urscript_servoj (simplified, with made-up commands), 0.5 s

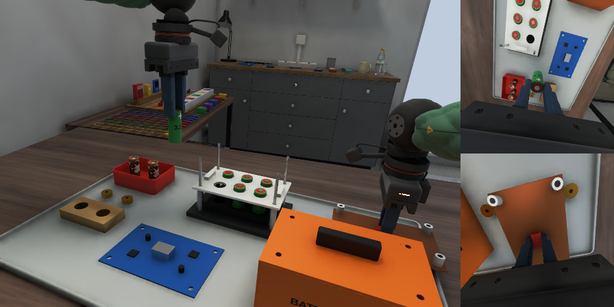R joints 100 49 -110 85 -83 78 -56, 886 -385 53, 0 0 -100, 100 1 0, 18. L joints 113 27 -106 92 -70 84 -29, 818 35 246, 0 0 -100, -100 0 0, 25. Torso joints 516. Camera 333 -270 389, 86 33 -38, 38 -93 5
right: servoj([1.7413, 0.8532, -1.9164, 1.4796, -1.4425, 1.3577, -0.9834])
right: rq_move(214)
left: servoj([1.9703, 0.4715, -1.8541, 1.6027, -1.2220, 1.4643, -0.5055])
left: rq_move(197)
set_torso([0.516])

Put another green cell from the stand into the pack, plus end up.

right: servoj([1.7434, 0.8529, -1.9161, 1.4821, -1.4430, 1.3594, -0.9806])
right: rq_move(230)
left: servoj([1.9104, 0.3216, -1.8596, 1.4456, -1.2329, 1.4250, -0.5125])
left: rq_move(218)
